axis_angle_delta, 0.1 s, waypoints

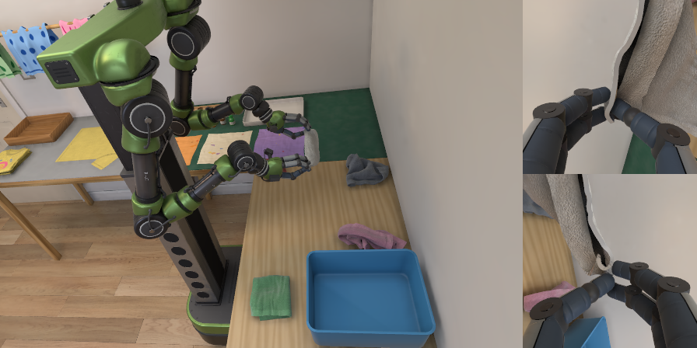R 445 -68 291, 92 30 -27, 31 -8 95, 0, tips 0 -4 142, 12 10 147, -12 3 143. L 445 148 290, 95 -17 -28, -30 -12 -95, 0, tips 0 9 145, 12 -8 147, -12 -7 147. Base. Camera 508 -933 1062, -18 73 -66, 98 9 -17

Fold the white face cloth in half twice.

right position: 0.0 0.0 0.0; thumb: 0.0 0.8 -0.3; index: 0.0 -1.2 -0.5; middle: 0.0 -0.4 -0.2
left position: 0.1 0.0 0.0; rotation: 0.20 0.98 0.00 0.7; thumb: 0.0 -0.2 -0.1; index: 0.0 0.1 -0.1; middle: 0.0 0.1 -0.1
base: 0.0 0.0 0.0
